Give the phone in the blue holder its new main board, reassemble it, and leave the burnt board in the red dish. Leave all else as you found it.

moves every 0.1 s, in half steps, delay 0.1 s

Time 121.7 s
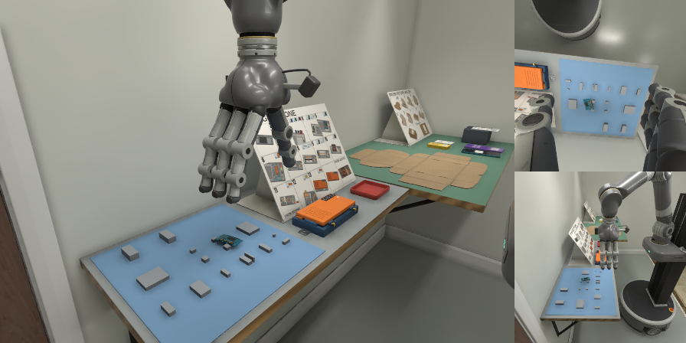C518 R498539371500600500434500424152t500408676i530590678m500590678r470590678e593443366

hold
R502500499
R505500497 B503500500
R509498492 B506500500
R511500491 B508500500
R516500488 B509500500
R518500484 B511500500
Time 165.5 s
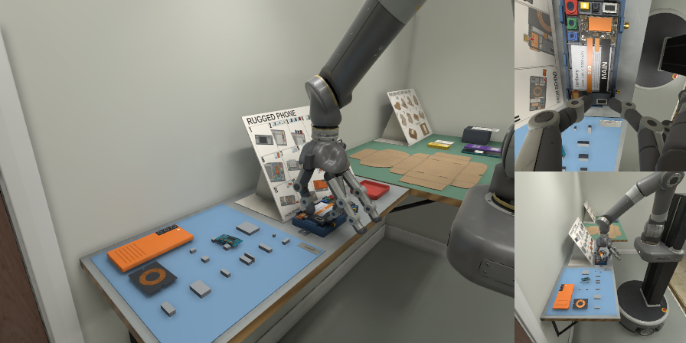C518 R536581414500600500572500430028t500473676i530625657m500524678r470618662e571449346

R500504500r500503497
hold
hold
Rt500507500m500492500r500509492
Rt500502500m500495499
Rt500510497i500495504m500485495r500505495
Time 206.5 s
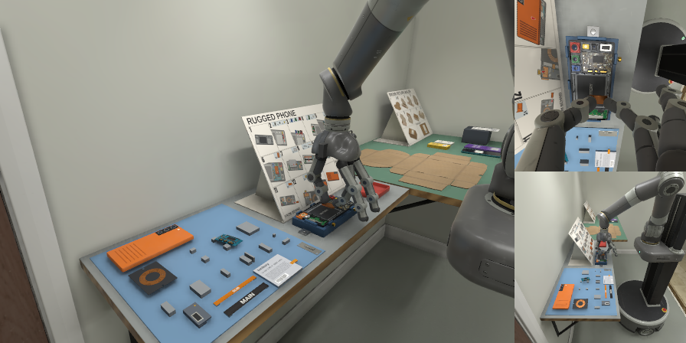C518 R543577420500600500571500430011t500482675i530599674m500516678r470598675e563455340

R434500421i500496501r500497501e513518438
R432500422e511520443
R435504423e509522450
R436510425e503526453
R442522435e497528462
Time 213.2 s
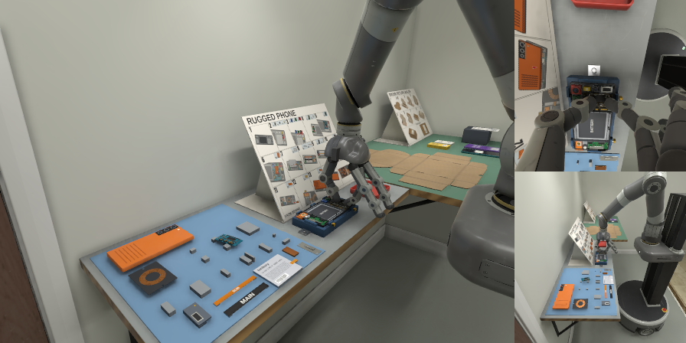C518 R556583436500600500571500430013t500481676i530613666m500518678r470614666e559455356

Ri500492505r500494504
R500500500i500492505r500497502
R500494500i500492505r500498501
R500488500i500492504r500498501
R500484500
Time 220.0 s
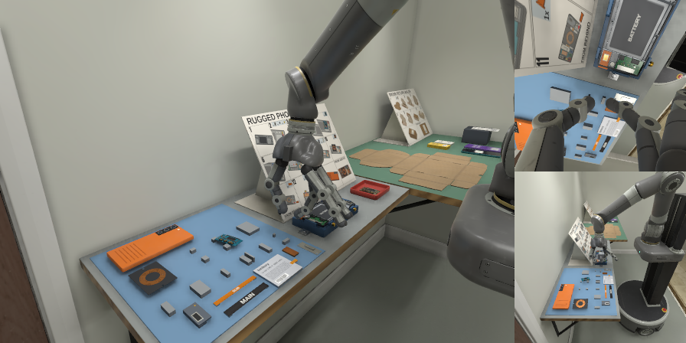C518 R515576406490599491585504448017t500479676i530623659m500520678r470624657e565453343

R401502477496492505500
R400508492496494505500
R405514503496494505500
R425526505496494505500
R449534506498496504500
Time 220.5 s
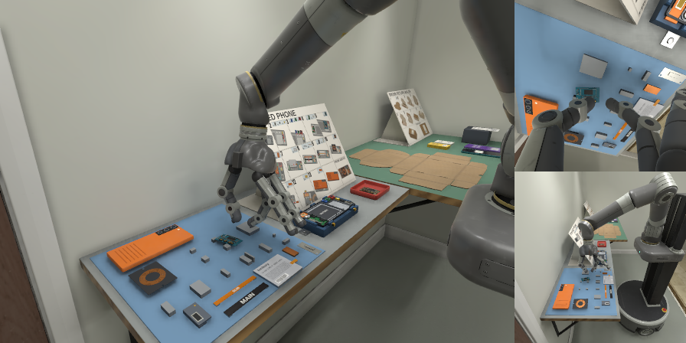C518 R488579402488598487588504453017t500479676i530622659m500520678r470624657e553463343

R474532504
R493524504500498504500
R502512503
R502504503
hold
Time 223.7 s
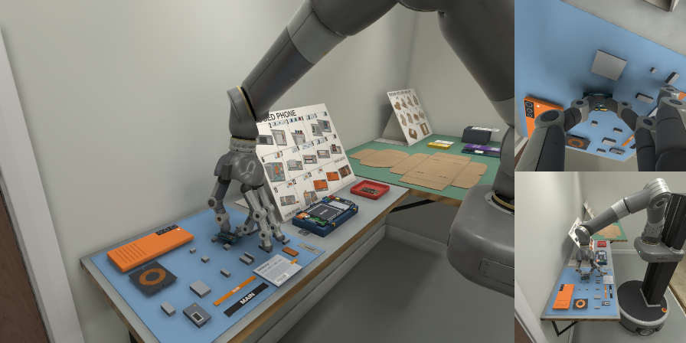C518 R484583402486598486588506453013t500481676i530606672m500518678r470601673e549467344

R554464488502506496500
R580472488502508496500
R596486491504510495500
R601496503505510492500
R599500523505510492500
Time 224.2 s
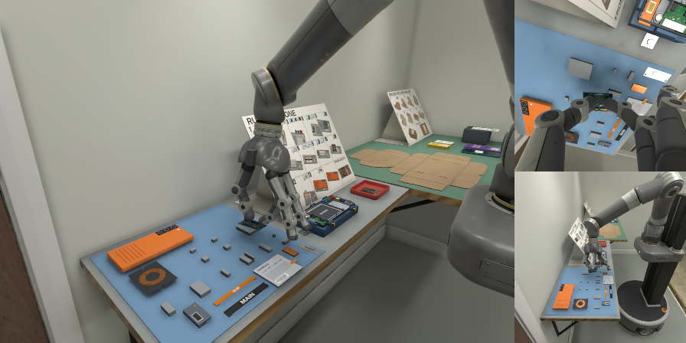C518 R500576400487599490585506448013t500481676i530606672m500518678r470600674e560457339

R596500544505510492500
R590500557505510492500
R584502563505510492500
R582502566505510492500
R583502568505510492500
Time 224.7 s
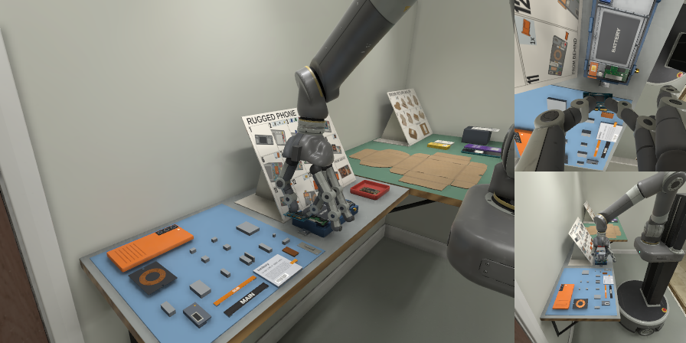C518 R526576411492600495580504440013t500481676i530606672m500518678r470600674e568451342

R582500566505510492500
R580502563505510492500
R577504562503510493500
R566508553503510493500
R550512542503508493500
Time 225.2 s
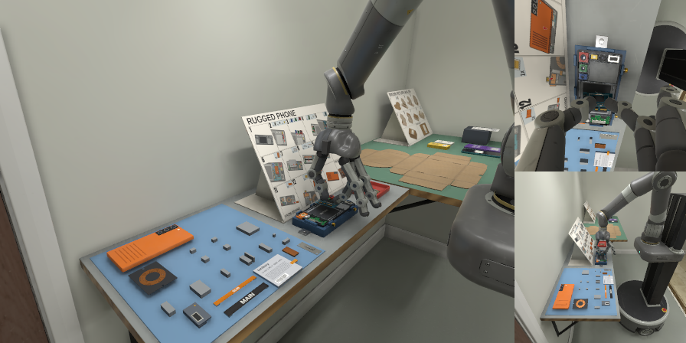C518 R550577431497600498574501432013t500481676i530606672m500518678r470600674e565450354

R530514526
R515514512
R505510504
hold
R499502498
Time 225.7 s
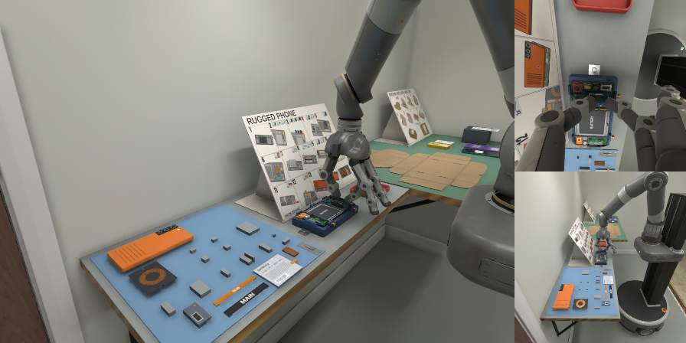C518 R556580436500600499572500431013t500481676i530606672m500518678r470600674e563452357

hold
R500500500
hold
hold
R500502500
R500506500
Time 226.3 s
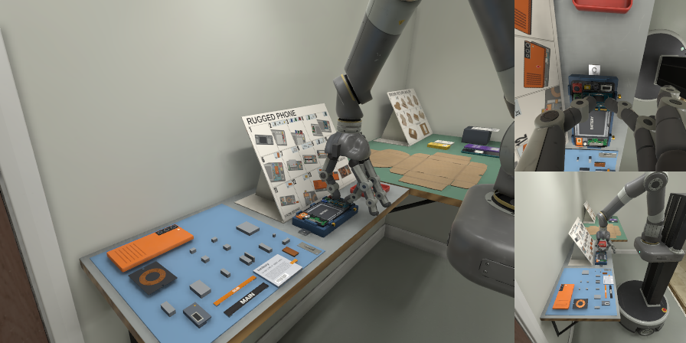C518 R556581436500600500572500431013t500481676i530606672m500518678r470600674e562452357

R500508500
R500508500
R500506500
R500504500
R502502499
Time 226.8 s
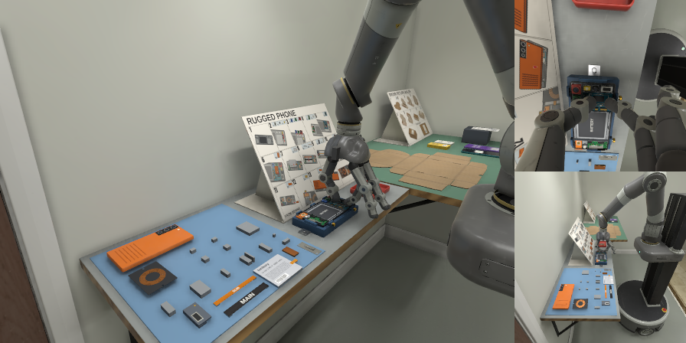C518 R556582436500600500572500431013t500481676i530606672m500518678r470600674e561453358

R502502499
R500502500
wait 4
Rt500502499m500495499r500506496
Rt500499500i500514490m500500499r500516490
Rt500497500i500520485m500503500r500520487
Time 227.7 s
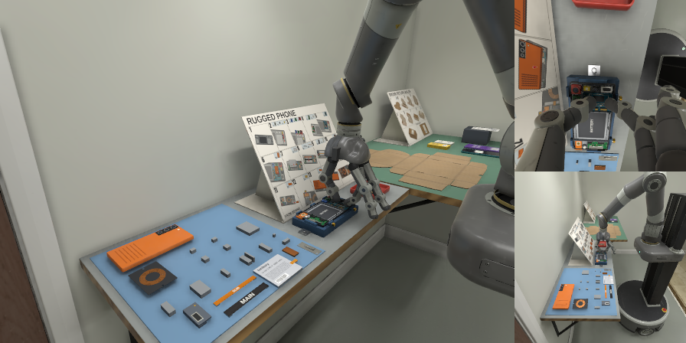C518 R556583436500600500572500431013t500481676i530606672m500518678r470601673e561453358

Rt500496500r500519487
Ri500509493m500504501
Rt500496500i500503497r500506495
Rt500497501r500502498
Rm500505502
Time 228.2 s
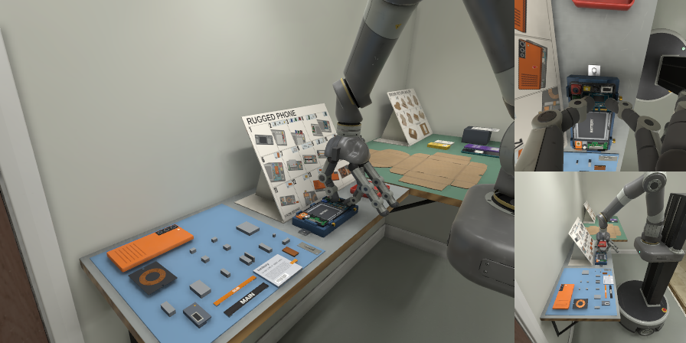C518 R556583436500600500572500431017t500478675i530625657m500518677r470624658e561453358

hold
Ri500503497
R502500499i500503497m500506502
R502492499i500503497
R500484496i500506495m500503501
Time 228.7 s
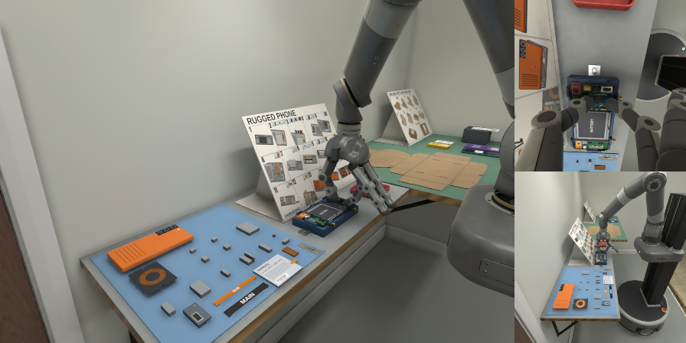C518 R556582436500600500572500431020t500476676i530619662m500519678r470625657e561453358

R489478486t500504498i500505495m500494498r500499501
R475478471t500508497i500502498m500486495r500493506
R460482455t500501500i500504496m500498500r500501500
R446488440t500504499i500504497m500496499r500499501e515502441
R439494430t500498501i500508493m500506502r500504497e513508438
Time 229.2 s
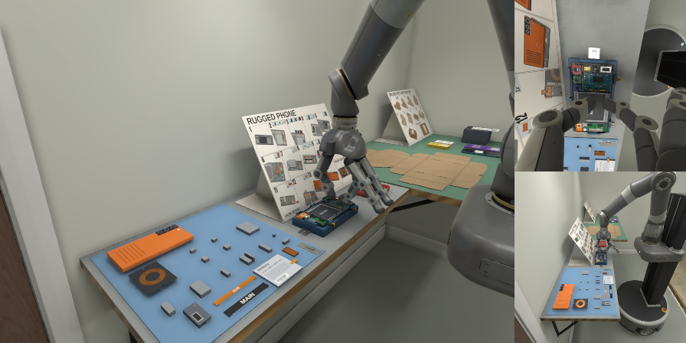C518 R549577428500600500572500430011t500480675i530619662m500515677r470622659e565451350

R437498426500500500500t500499501i500505496e510514437
R436500425m500504501e507516439
R434500426e507516444
R434502426e507518448
R436504425
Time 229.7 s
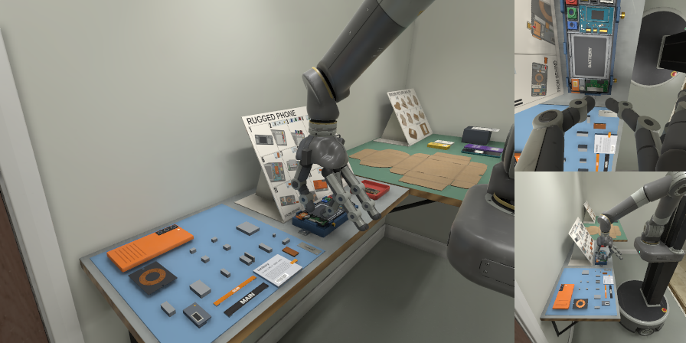C518 R531577407500600500572500430016t500479676i530624657m500519678r470624658e567455332

R438508428
R444516434
R459528450
R474536469
R487532487498502501500
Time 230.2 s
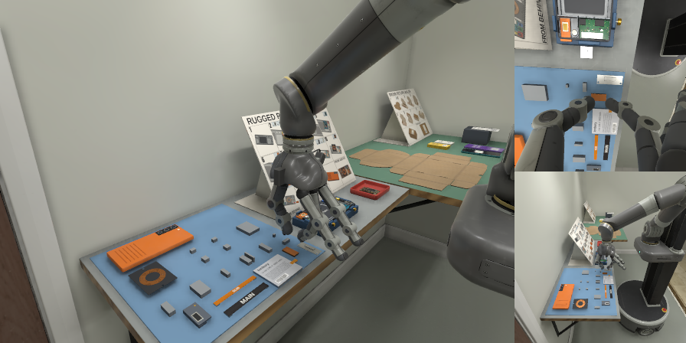C518 R517583390501600500572500430017t500479676i530624657m500519678r470623658e565464319

R495522496
R500512500
hold
hold
hold
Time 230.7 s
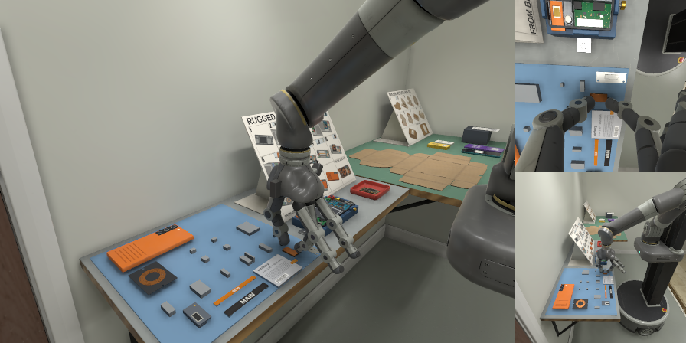C518 R516586389500600500571500430017t500479676i530624657m500519678r470623658e563466319

R500504500
R500508500
R501510502
R501508502
R500506500
R502506499
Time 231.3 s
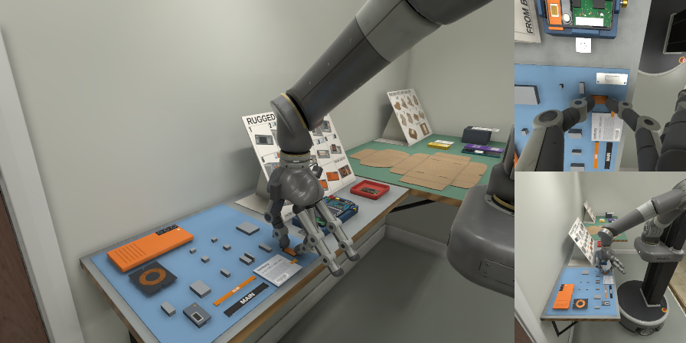C518 R516588389500600500571500430017t500479676i530624657m500519678r470623658e562467319

hold
hold
Rt500504500m500497500
Rt500505500m500496500
Rt500505500
Rt500505500m500495500
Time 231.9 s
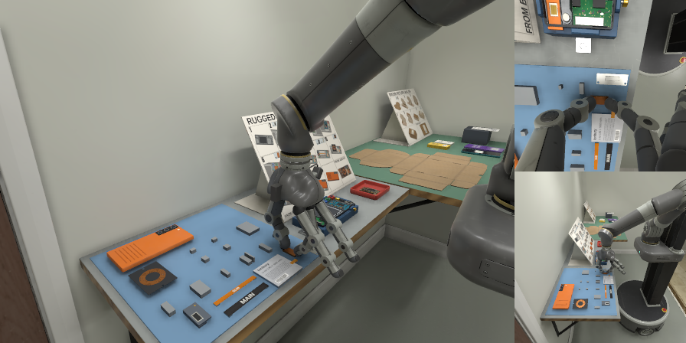C518 R516588389500600500571500430012t500482676i530624657m500517678r470623658e562467319

Rt500505500m500501500
Rt500502499i500499500m500496499r500501499
Rt500505497i500496503m500491496r500498501
Rt500508496i500493506m500486494r500494505
Ri500492506r500491507
Ri500492506r500493506
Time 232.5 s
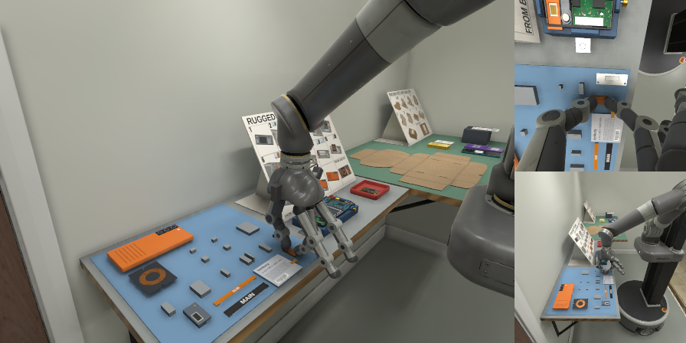C518 R516588389500600500571500430010t500483676i530620661m500517678r470617664e562467319

Ri500492506r500495504
Ri500492505r500497502
Ri500492505
R499502498i500492505r500498501
R499496498i500492505r500498501
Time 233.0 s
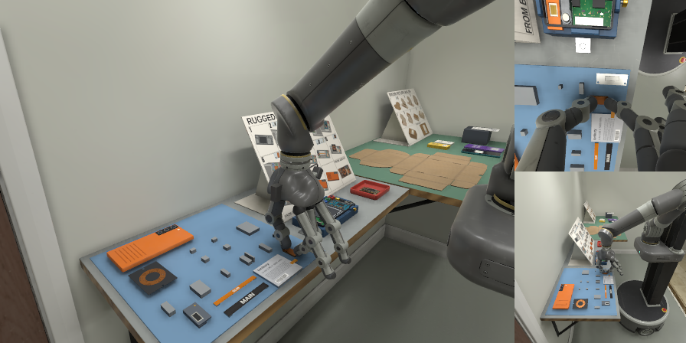C518 R516588389500600500571500430010t500483676i530606670m500517678r470608670e562467319

R500488500i500492505r500497502
R503474505i500492504r500496503
R510462512
R526458531i500496502r500499500
R543460549i500497501r500503498
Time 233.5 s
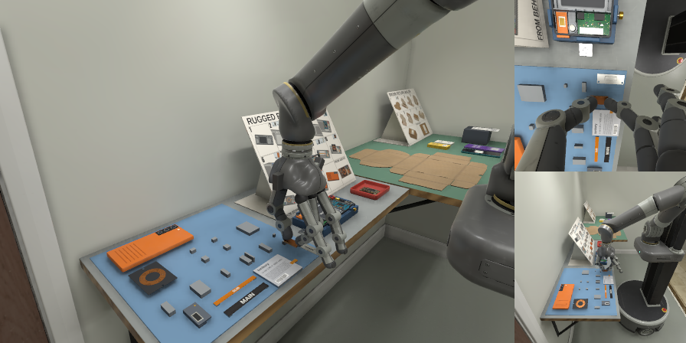C518 R518582391500600500571500430010t500483676i530597675m500517678r470605672e565464320

R557472568
R565486577e503468553
R570496581e498472560
R570498581e493478561
R568500582e491482560
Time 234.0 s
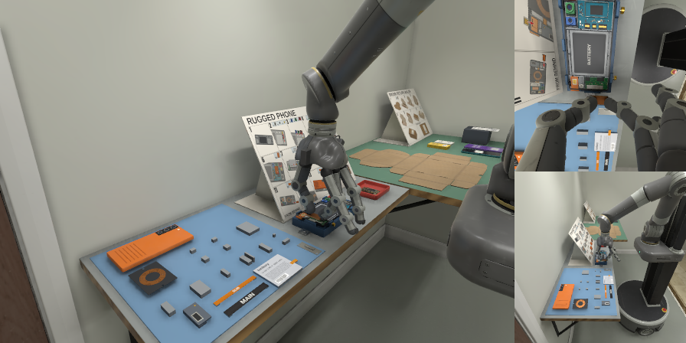C518 R535576411500600499571500430010t500483676i530594676m500517678r470606672e568455332

R567500581502500499500e490484563
R565502577
R562504572
R551506558
R537508543
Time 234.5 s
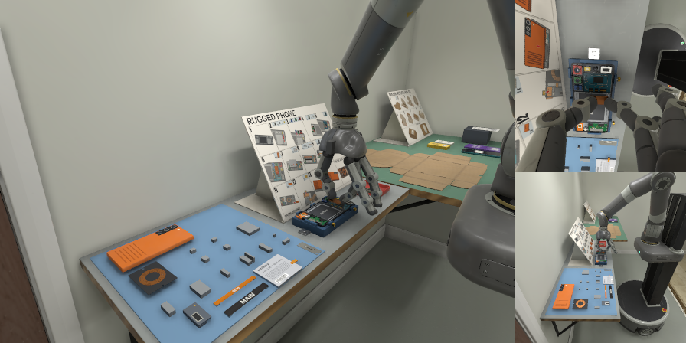C518 R552577432500600499571500430010t500483676i530594676m500517678r470606672e565451351

R519510523
R508512509
R501508502
R500502500
hold
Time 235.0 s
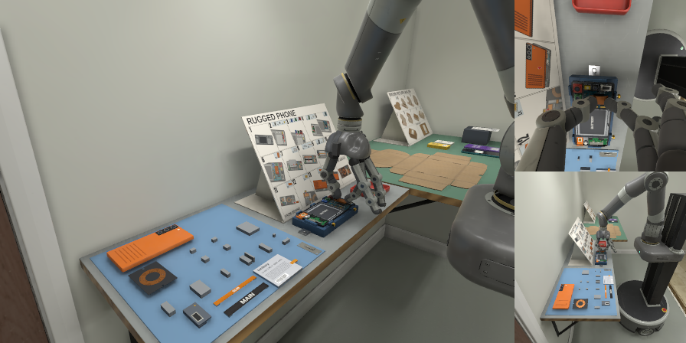C518 R556580436500600500571500430010t500483676i530594676m500517678r470606672e563452357

hold
R498502501500498500500
R499506503500496500500
R501508502
R500508500
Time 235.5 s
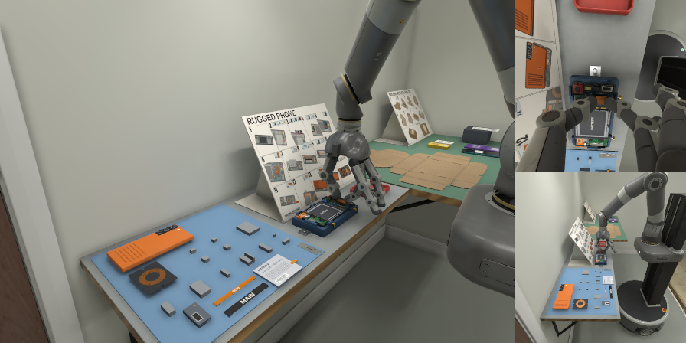C518 R556581436500600500572500431010t500483676i530594676m500517678r470606672e562452358

R500506500
R500504500
hold
R500502500
hold
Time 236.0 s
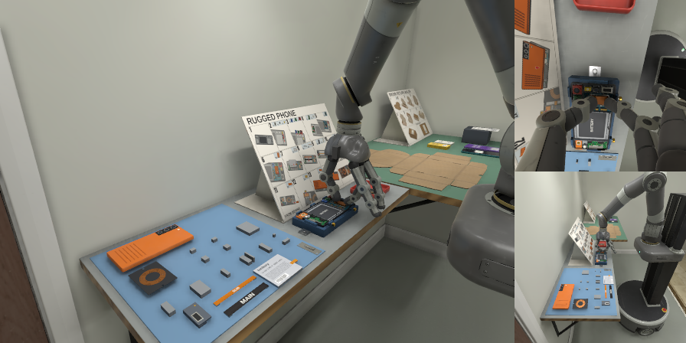C518 R556582436500600500573500431010t500483676i530594676m500517678r470606672e562452358

R500502500
hold
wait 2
R500498500t500508497i500501500
Rt500505498i500508496m500490497r500505496
Rt500500499i500517491m500497499r500514490
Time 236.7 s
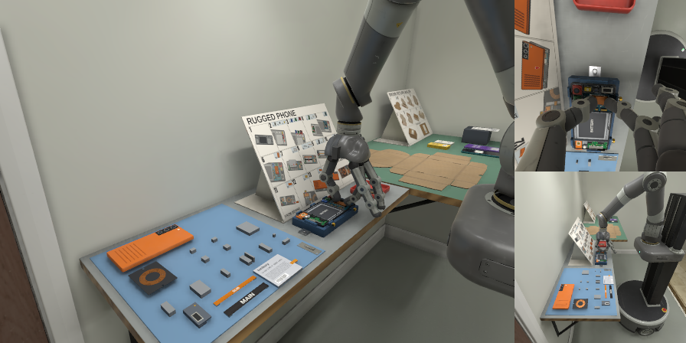C518 R556582436500600500573500431010t500483676i530595676m500517678r470606672e562452358

Rt500496500i500526484m500502500r500513490
Rt500496500i500521486
Ri500515489m500503500
Rr500504497
Rm500501500r500506495
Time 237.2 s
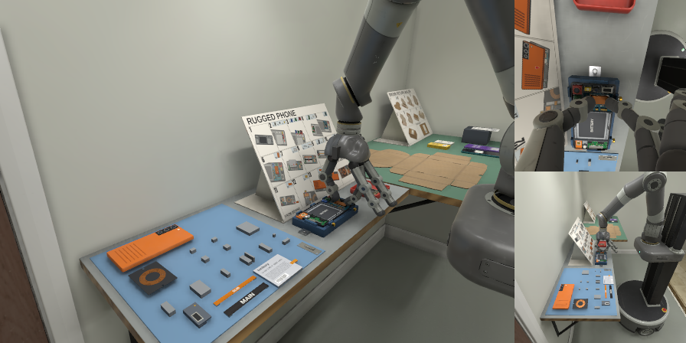C518 R556582436500600500573500431016t500479676i530622660m500519678r470614666e562452358

Rr500505496
Rr500505496
Rr500505496
Rr500505496
R500492500r500505495
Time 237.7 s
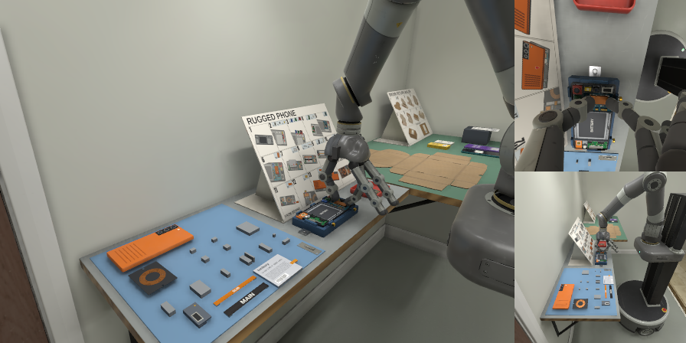C518 R556582436500600500573500431017t500479676i530625657m500519678r470620661e562452358

R497482495t500495500m500504500
R484478479t500487500m500513500r500504496
R471480462t500485500m500515500
R454486442t500488500
R444492426e515504434
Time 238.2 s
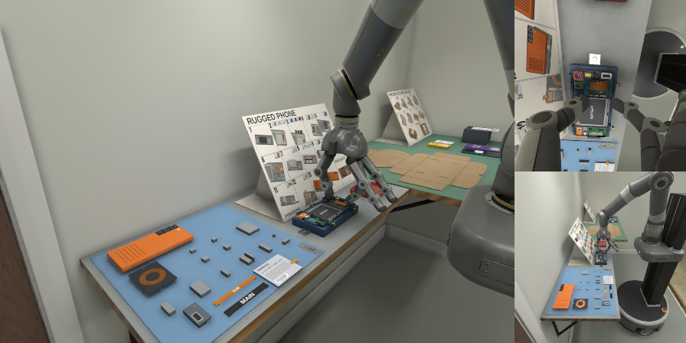C518 R551577430500600500572500431040t500468676i530625657m500531678r470621660e565451352

R437498419r500505496e516508431
R435500416e514514432
R435500416e512518433
R434500414r500501499e511518439
R433500417498502501500e511520443
